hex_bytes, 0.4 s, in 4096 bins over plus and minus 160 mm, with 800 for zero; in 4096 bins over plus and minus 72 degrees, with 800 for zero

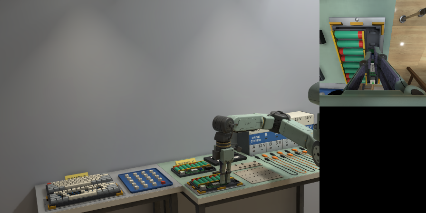R 244 614 1548, -1 100 3, 35 3 -94, 7. Camera 1453, -1 18 98, 100 6 0

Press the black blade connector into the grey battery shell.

8127B670D7FD802855A44
